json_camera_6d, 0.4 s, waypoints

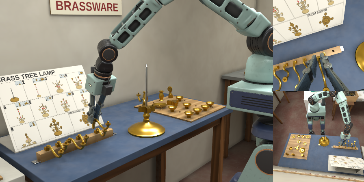R -166 101 1146, -24 86 46, 71 -16 68, 13. Base. Camera 460, -1 -97 -23
{"arm": {"position": [-0.166, 0.101, 1.146], "rotation": [-0.658, -0.487, 0.575, 0.715, -0.164, 0.680], "gripper": 0.013}, "base": [0.000, 0.000, 0.000]}

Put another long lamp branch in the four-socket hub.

{"arm": {"position": [-0.035, 0.029, 1.183], "rotation": [-0.483, -0.496, 0.721, 0.862, -0.124, 0.492], "gripper": 0.000}, "base": [0.000, 0.000, 0.000]}
